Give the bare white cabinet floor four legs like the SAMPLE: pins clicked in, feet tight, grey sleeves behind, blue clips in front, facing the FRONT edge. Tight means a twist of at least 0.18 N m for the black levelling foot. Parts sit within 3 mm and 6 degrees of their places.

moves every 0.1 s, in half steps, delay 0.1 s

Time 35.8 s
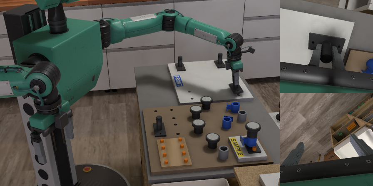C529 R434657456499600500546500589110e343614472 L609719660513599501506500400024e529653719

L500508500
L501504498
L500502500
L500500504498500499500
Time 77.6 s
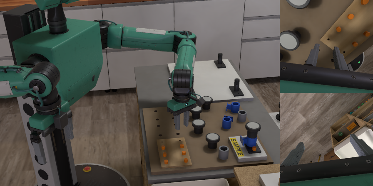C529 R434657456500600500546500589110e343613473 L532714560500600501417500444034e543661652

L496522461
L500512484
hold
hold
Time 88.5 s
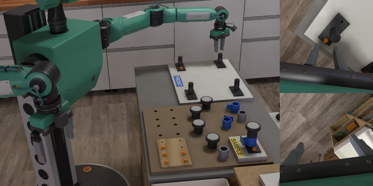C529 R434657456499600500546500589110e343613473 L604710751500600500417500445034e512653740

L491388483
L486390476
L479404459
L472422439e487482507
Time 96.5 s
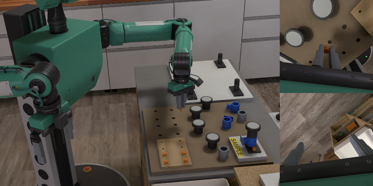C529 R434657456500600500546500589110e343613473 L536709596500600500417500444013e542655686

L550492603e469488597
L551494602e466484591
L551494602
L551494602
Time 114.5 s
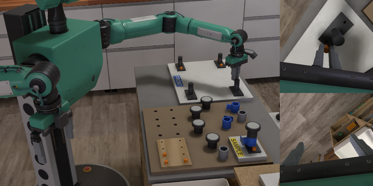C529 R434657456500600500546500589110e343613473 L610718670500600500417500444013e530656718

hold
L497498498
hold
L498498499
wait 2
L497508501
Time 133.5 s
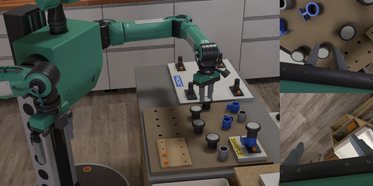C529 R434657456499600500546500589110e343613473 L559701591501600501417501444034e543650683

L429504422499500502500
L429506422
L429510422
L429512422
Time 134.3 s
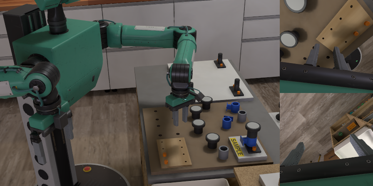C529 R434657456500600500546500589110e343613473 L528706555500600501417501444034e543653647

L440536435
L449540444
L466538463
L481534480
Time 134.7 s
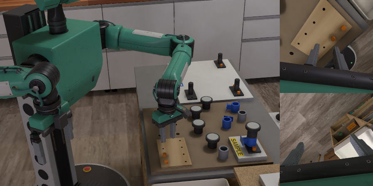C529 R434657456500600500546500589110e343613473 L515714540500600501417501444034e538658631

L491520495
hold
hold
hold
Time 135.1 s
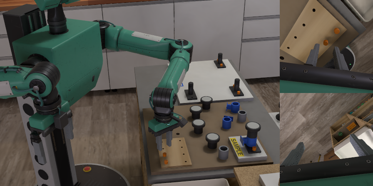C529 R434657456500600500546500589110e343613473 L513719538500600501417500444034e536660628

hold
hold
hold
L500498504
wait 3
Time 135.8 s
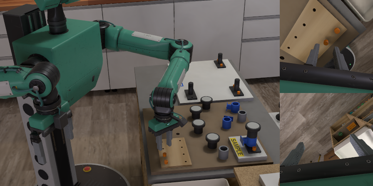C529 R434657456500600500546500589110e343613473 L513719538500600500417500445034e536660628

L499512502
L500528504
L500534504
L498534503
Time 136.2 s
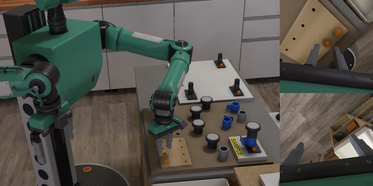C529 R434657456500600500546500589110e343613473 L513723538500600500417500445034e536662628

L499526502
L499518502
L499508502
L498502503
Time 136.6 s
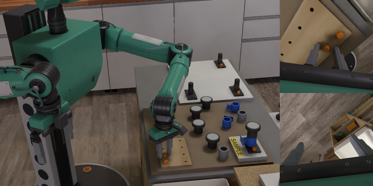C529 R434657456500600500546500589110e343613473 L513729538500600500417500444034e535665628

hold
hold
L499498502500500500466
hold
hold
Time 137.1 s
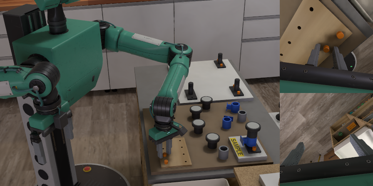C529 R434657456500600500546500589110e343613473 L513729538500600500417500444019e535666628

hold
L499494502
L499476502
L500454504
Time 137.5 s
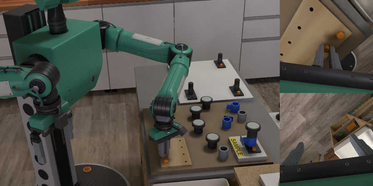C529 R434657456500600500546500589110e343613473 L513728538500600501417500445013e535665628

L505432516
L511420534
L517422555
L521430573e525456566
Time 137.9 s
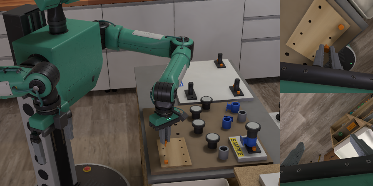C529 R434657456500600500546500589110e343613473 L514713543500600500417500445013e538659632

L525442587e524464580
L528452593
L529462596
L530468599
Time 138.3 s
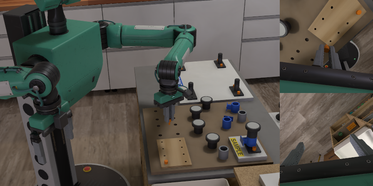C529 R434657456500600500546500589110e343614473 L520702561500600500417500445013e543651649

L529474601
L529478601
L530484602
L531488604
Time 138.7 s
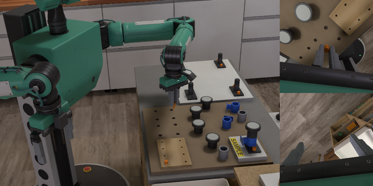C529 R434657456500600500546500589110e343614473 L527696583500600500417500445013e544649671

L529492603
L530494602500500500500e476496605
L530496602e469498604
L529498603e462498600
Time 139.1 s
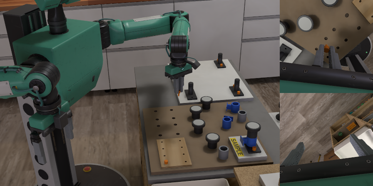C529 R434657456500600500546500589110e343614473 L533695605500600500417500445013e540648695

L531500604
L532498603
L530500602
L530500602
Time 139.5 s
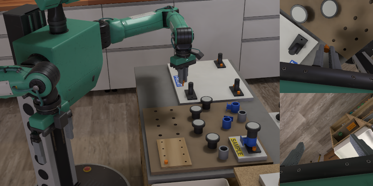C529 R434657456500600500546500589110e343614473 L540695627500600500417500445013e531649717

L530498602
L530498602
L530498602
L530504599
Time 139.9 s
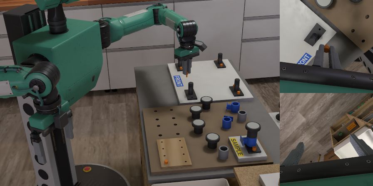C529 R434657456500600500546500589110e343613473 L547695649500600500417500445013e517649735

L523534582
L517566560
L510582535
L504580518
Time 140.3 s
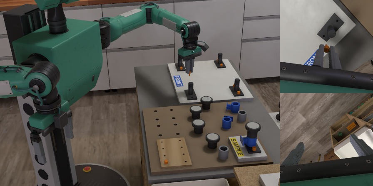C529 R434657456500600500546500589110e343613473 L552705665499600500417499445013e506650745

L501564507
L498546503
L497522501
hold
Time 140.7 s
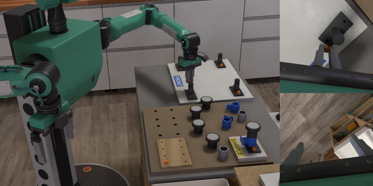C529 R434657456499600500546500589110e343613473 L552718667499600500417500445013e505652746

hold
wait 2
L498500499
hold
hold
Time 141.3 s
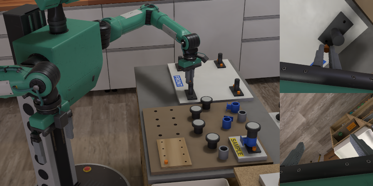C529 R434657456500600500546500589110e343613473 L552718667500600500417500445013e505652746

hold
L497510501
L497520501
L497524501
L497522501
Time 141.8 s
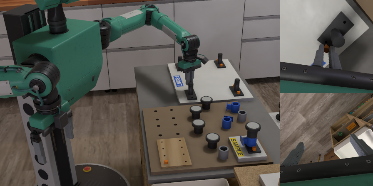C529 R434657456500600500546500589110e343613473 L552721666500600500417500445013e505653746

L497520501e505496498
L499520502
L500522500
L497526501
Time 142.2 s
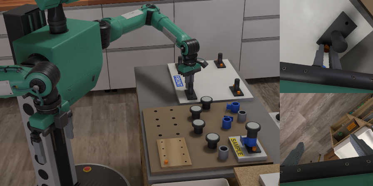C529 R434657456499600500546500589110e343613473 L552725666500600500417500445013e506653745

L497530501
L497534501
L497534501
L496520503499500502500
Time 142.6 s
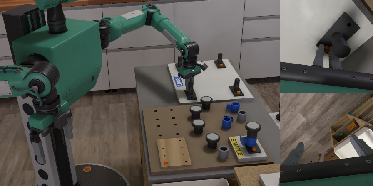C529 R434657456500600500546500589110e343613473 L552729666501600500417501445013e507653745

L496508503
L496494503
L496492503
hold
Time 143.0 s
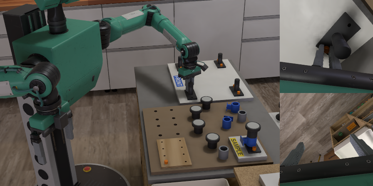C529 R434657456499600500546500589110e343613473 L552729666500600500417500445013e506654745

hold
hold
L496494500500500500521
L496498500
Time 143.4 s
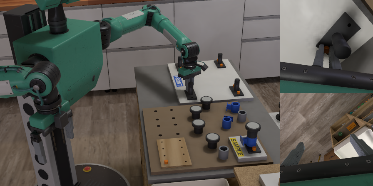C529 R434657456499600500546500589110e343613473 L552729666500600500417500445013e506653745

hold
L499494502
L500472500
L500446500
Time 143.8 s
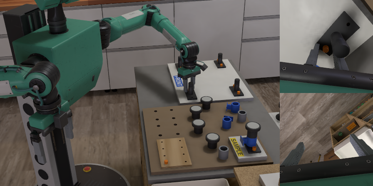C529 R434657456500600500546500589110e343613473 L552729666500600500417500445034e506653745

L498422499
L497406496
L498396492
L496392486
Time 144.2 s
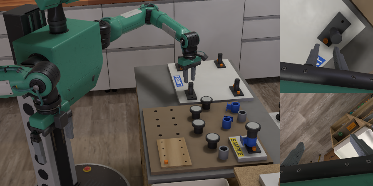C529 R434657456500600500546500589110e343613473 L552713666501600500417500445034e505651746

L491396475
L485406457e535484469
L478444428e552486451
L473482405e565492437
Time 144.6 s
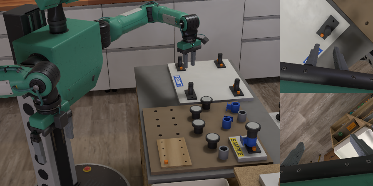C529 R434657456499600500546500589110e343613473 L550691660500600500417500445034e509648743

L470500394e570498427
L468500393e569494417
L468498393
L467498395
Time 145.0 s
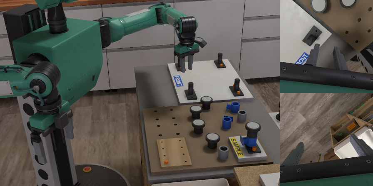C529 R434657456499600500546500589110e343613473 L544689638500600500417501445034e523647728

L467500395499500502500
L470500394
L470498394e544488396
L467498395e537486392
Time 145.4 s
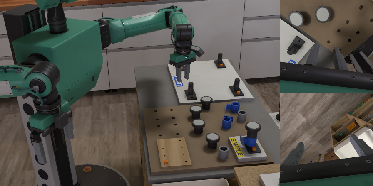C529 R434657456499600500546500589110e343613473 L538689614500600500417500445034e536647706

L469500396
L470502394
L469504396
L469508396
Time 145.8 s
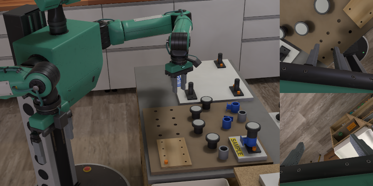C529 R434657456500600500546500589110e343614473 L531689590500600500417500445034e543645682

L471512397
L470516398
L470520398
L471526399
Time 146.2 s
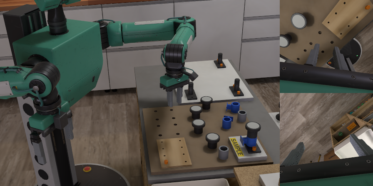C529 R434657456499600500546500589110e343614473 L525692567500600501417500445034e544645658

L470534401
L471540404
L474548408
L477556414
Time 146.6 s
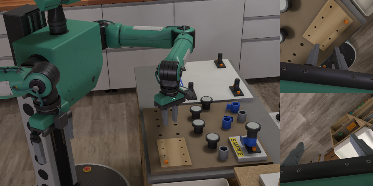C529 R434657456499600500546500589110e343614473 L518699545500600501417500445034e539649635

L481564432
L485566448
L491558470
L495546488
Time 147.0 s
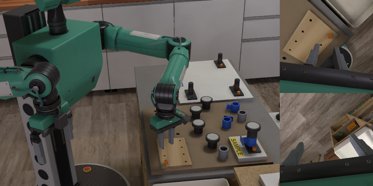C529 R434657456500600500546500589110e343614473 L514712528500600501417500445034e533656620

L498524499
hold
L501498503
hold
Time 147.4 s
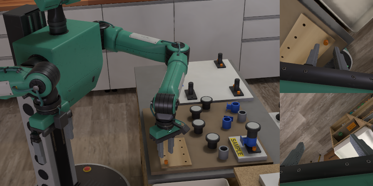C529 R434657456500600500546500589110e343614473 L514719526500600500417500445034e532659618

hold
hold
hold
L500498504
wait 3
L498512503
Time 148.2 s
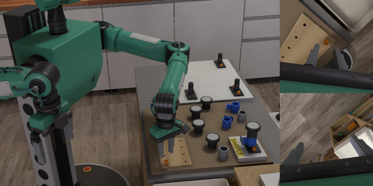C529 R434657456500600500546500589110e343614473 L514719527500600500417500445034e532659618

L498528503
L499534502
L499532502
L498528503
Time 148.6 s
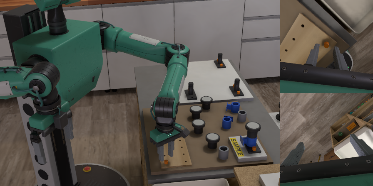C529 R434657456500600500546500589110e343614473 L514724527500600500417500445034e531662618

L498520503
L499508502
hold
hold
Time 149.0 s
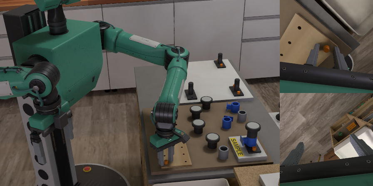C529 R434657456500600500546500589110e343614473 L514729527500600500417500445034e531664618

hold
L499498502500500500466
hold
hold
hold
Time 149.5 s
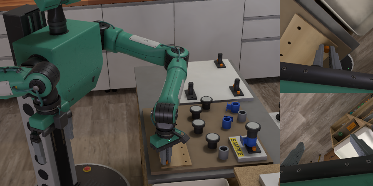C529 R434657456500600500546500589110e343614473 L514729527500600500417500445013e531664618

L500486504
L500464504
L505448519
L513442546
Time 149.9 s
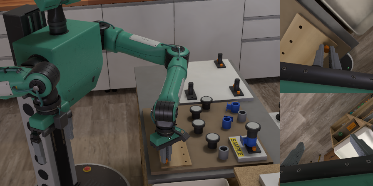C529 R434657456500600500546500589110e343614473 L514726527500600500417500445013e531663618

L524448573
L531458593
L532470603
L533478605
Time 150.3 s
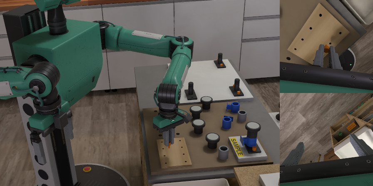C529 R434657456500600500546500589110e343614473 L518715541500600500417500445013e538657632

L533484605
L533488605e518486604
L534490608
L534492608
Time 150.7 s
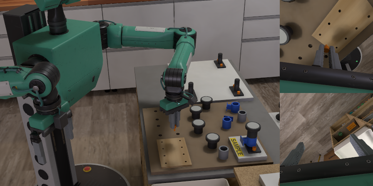C529 R434657456500600500546500589110e343613473 L526711563500600499417500445013e544654655

L532496607
L533496605
L535498606
L535498606
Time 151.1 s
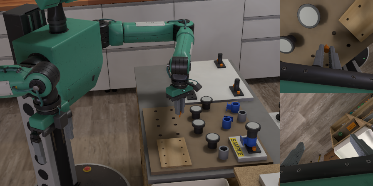C529 R434657456500600500546500589110e343613473 L533710586500600500417500445013e544653679

L533498605
L533498605
L535500606e463492596
L535500606e457490593
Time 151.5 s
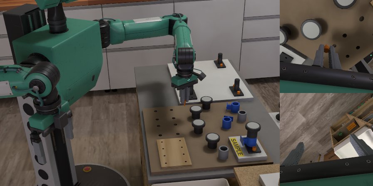C529 R434657456500600500546500589110e343613473 L540710609500600500417500445013e538653703

L534502604
L534508604
L531516600
L528520589
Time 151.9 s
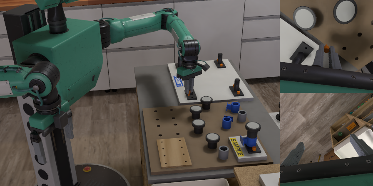C529 R434657456500600500546500589110e343613473 L548711632500600500417500445013e527652723

L523524570
L515528547
L508522527
L501510510
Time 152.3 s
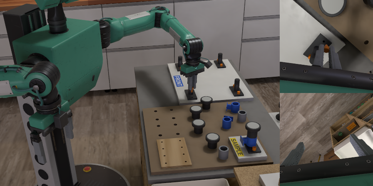C529 R434657456500600500546500589110e343613473 L553717647499600500417499445013e519653733

hold
hold
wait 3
L498498499
hold
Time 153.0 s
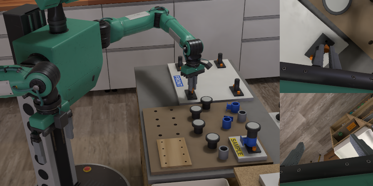C529 R434657456499600500546500589110e343613473 L554718649500600500417500445013e518653734

hold
hold
L497510501
L496522503
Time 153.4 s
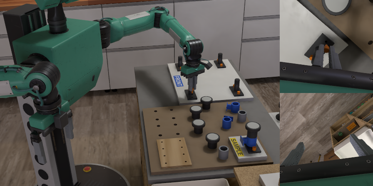C529 R434657456500600500546500589110e343613473 L554718648500600500417500445013e518653734

L498526503
L499522502
L497522501
L497522501
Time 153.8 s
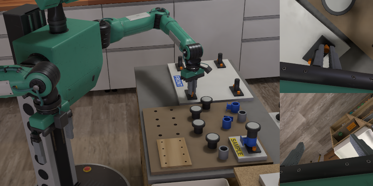C529 R434657456500600500546500589110e343613473 L553724648500600500417500445013e518655734

L499522502
L497526501
L497530501
L497534501e507504492
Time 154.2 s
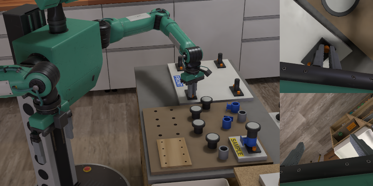C529 R434657456500600500546500589110e343613473 L554728648500600500417501445013e519656733

L496528503
L496522503
L496510503499500502500
L496496503
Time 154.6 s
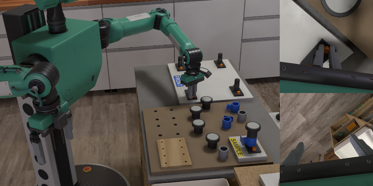C529 R434657456500600500546500589110e343613473 L554729648501600501417501445013e519656733

L496494503
hold
hold
hold
